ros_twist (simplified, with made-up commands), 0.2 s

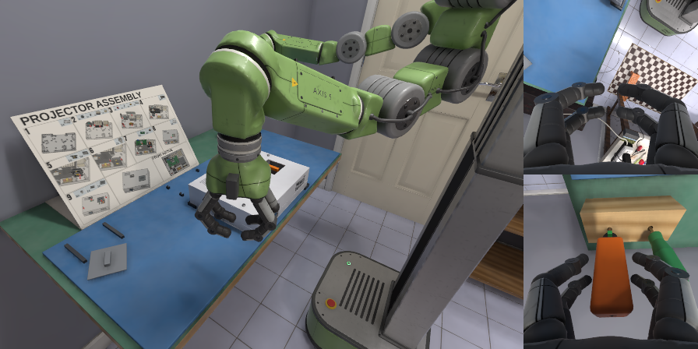R 784 -97 171, 46 -1 -89, 1 100 0, 61, tips 18 -39 147, 18 38 147, -18 39 147, -18 -38 147. L 288 600 186, 0 -1 -100, -91 -41 0, 16, tips 18 16 130, 18 -16 131, -18 -16 131, -18 16 131. Base. Camera 94 865 506, 43 -73 -53, -84 -54 6

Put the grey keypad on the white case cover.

right_twist: {linear: {x: -0.017, y: -0.005, z: 0.028}, angular: {x: 0.00, y: 0.00, z: 0.00}}
right_gripper: {position: 0.061}
right_thumb: {thumb_x: 0.000, thumb_y: 0.000, thumb_z: 0.000}
right_index: {index_x: 0.000, index_y: 0.000, index_z: 0.000}
right_middle: {middle_x: 0.000, middle_y: 0.000, middle_z: 0.000}
right_ring: {ring_x: 0.000, ring_y: 0.000, ring_z: 0.000}
left_twist: {linear: {x: 0.000, y: 0.000, z: 0.000}, angular: {x: 0.00, y: 0.00, z: 0.00}}
left_gripper: {position: 0.016}
left_thumb: {thumb_x: 0.000, thumb_y: 0.000, thumb_z: 0.000}
left_index: {index_x: 0.000, index_y: 0.000, index_z: 0.000}
left_middle: {middle_x: 0.000, middle_y: 0.000, middle_z: 0.000}
left_ring: {ring_x: 0.000, ring_y: 0.000, ring_z: 0.000}
cmd_vel: {linear: {x: 0.000, y: 0.000}, angular: {z: 0.00}}
